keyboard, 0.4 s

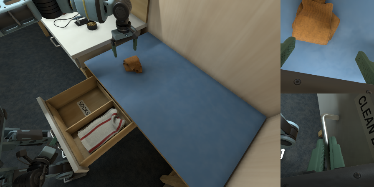R -403 706 139, -13 55 82, 59 -62 52, 10. L -55 472 563, 2 100 -5, -85 -1 -53, 110. Base. Camera 1426, 5 85 53, 100 -6 0

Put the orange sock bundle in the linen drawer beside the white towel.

R> x9 L> d5 w6
